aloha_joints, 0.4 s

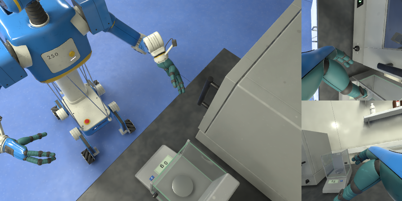R joints 0 50 25 130 -92 53 -140, 483 -248 302, 26 85 -46, 93 -10 34, 96, tips 15 -12 123, 21 106 124, 4 106 125. L joints 19 34 12 129 34 -92 158, 588 306 254, 91 -41 -7, -15 -46 88, 75, tips 15 -2 125, 21 -92 126, 4 -92 126. Torso joints 608. Camera 907 -115 1185, -33 28 -90, 63 78 1
[0.325, 0.594, 0.215, 2.257, 0.587, -1.614, 2.761, 0.78, 0.015, -0.002, 0.125, 0.021, -0.092, 0.126, 0.004, -0.092, 0.126, 0.003, 0.870, 0.437, 2.268, -1.601, 0.930, -2.438, 1.00, 0.015, -0.012, 0.123, 0.021, 0.106, 0.124, 0.004, 0.106, 0.125, 0.608]

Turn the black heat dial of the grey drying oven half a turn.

[0.295, 0.294, 0.359, 2.168, 0.511, -1.573, 2.744, 0.72, 0.015, -0.004, 0.125, 0.021, -0.089, 0.126, 0.004, -0.088, 0.126, 0.004, 0.870, 0.437, 2.267, -1.601, 0.930, -2.439, 1.00, 0.015, -0.012, 0.123, 0.021, 0.106, 0.124, 0.004, 0.106, 0.125, 0.608]
